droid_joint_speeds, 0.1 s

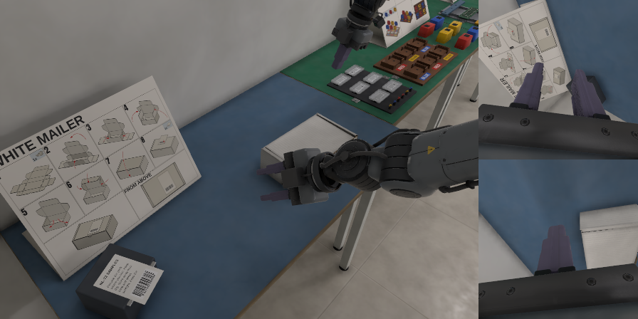R joints -15 31 -24 105 -30 -61 12, 322 -215 1004, 24 4 -97, -77 61 -16, 0. L joints 7 56 -65 88 16 -10 111, 438 318 1012, 73 -25 -63, -31 70 -64, 40. Torso joints 772. Base. Camera 375 836 1563, 17 -71 -68, -97 -23 0

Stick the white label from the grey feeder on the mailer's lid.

[0.01, 0.00, 0.00, 0.00, 0.00, 0.00, 0.00, 1.00, -0.06, -0.07, 0.25, -0.33, 0.19, 0.30, 0.47, 0.57, 0.000, 0.000, 0.000, 0.00]
